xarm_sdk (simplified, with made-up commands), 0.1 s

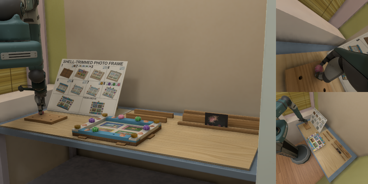R 333 487 838, 1 -1 -100, 49 87 0, 12, tips 15 28 124, 15 65 125, 7 44 68. Base. Camera -268 -1136 1259, 60 78 -19, 79 -61 -1
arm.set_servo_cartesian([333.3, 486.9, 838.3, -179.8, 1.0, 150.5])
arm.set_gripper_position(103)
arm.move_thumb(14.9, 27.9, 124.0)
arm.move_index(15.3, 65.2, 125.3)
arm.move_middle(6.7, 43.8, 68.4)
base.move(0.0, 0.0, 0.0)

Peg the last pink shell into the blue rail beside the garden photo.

arm.set_servo_cartesian([333.4, 485.6, 844.6, -179.8, 1.0, 150.5])
arm.set_gripper_position(0)
arm.move_thumb(16.6, 45.6, 119.0)
arm.move_index(18.3, 48.2, 119.3)
arm.move_middle(6.7, 43.8, 66.4)
base.move(-0.1, 0.0, 0.0)
